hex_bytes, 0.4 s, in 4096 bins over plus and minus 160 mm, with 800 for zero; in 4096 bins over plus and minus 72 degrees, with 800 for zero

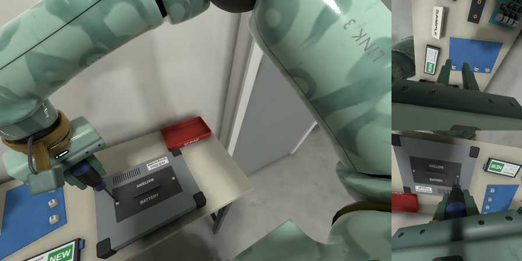R -216 301 154, 0 100 2, -68 2 -73, 29. L -478 335 71, 0 100 1, -45 -1 89, 24. Base. Camera 505, 0 73 68, 100 0 0

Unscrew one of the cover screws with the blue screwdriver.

7FC7FB8187FF80DBA1FEE800800800800800800C72800800800
